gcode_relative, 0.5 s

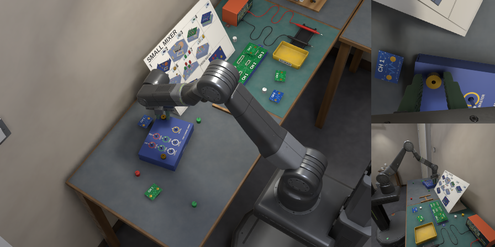R 653 -5 70, 0 0 -100, -90 -44 1, 28. Base. Camera -75 752 1652, 34 -41 -85, -83 -56 -6

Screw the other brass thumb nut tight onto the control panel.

G91 G1 X0.0 Y0.0 Z0.0 A0.0 B0.0 C2.4 S12.5
